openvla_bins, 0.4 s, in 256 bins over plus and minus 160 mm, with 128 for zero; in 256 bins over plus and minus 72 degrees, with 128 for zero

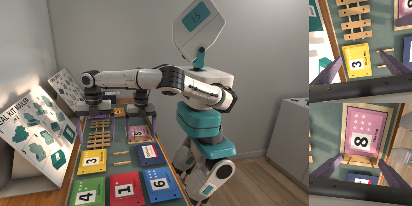R -69 166 908, -3 94 35, 97 -5 24, 115. L -244 151 764, -3 94 35, 97 -5 24, 117. Base. Camera 505, 3 -94 -35

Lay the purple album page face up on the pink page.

125 90 118 128 128 128 190 128 128 128 128 128 128 233 128 128 128
